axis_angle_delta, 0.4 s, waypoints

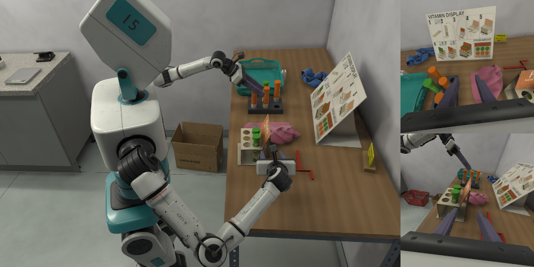R 537 -79 123, 30 85 -42, 95 -33 2, 60. L 639 282 184, 72 -23 -65, -30 -95 1, 48. Base. Camera 120 -895 966, 14 77 -63, 97 -23 -8

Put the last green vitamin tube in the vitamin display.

right position: 0.0 0.0 0.0
left position: 6.4 12.5 0.0; rotation: 0.01 -0.02 1.00 28.7; gripper: 4.7
base: 0.0 0.0 0.0
